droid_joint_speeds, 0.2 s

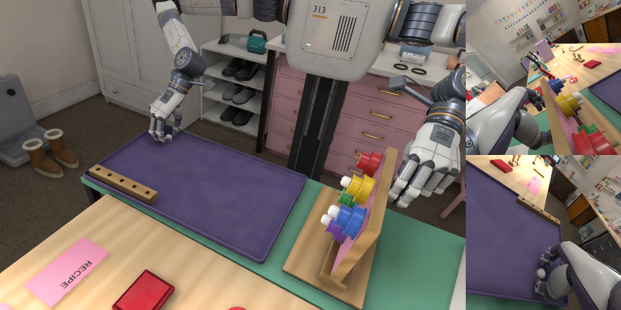R joints 74 78 -99 125 33 -63 84, 467 -353 18, 0 0 -100, 95 -31 0, 27, tips 15 27 124, 23 68 125, 6 69 125, -10 40 65, -21 39 59. L joints 110 64 -120 119 40 -43 81, 588 239 162, 28 -16 -95, -96 4 -29, 46, tips 15 -16 124, 24 -77 125, 7 -77 125, -10 -40 66, -21 -39 59. Torso joints 645. Base. Camera 1086 122 535, -73 -31 -60, -43 90 6

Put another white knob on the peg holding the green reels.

[0.00, 0.00, 0.00, -0.01, 0.00, 0.00, 0.00, 0.70, 0.000, -0.006, 0.000, 0.000, 0.000, 0.000, 0.000, 0.000, 0.000, 0.000, 0.000, 0.000, 0.000, 0.000, 0.000, 0.00, 0.00, 0.00, -0.01, 0.00, 0.00, 0.00, 0.52, 0.000, 0.000, 0.000, -0.002, 0.006, 0.005, 0.000, 0.000, 0.000, 0.000, 0.000, 0.000, 0.000, 0.000, 0.000, 0.000, 0.000, 0.000, 0.00]
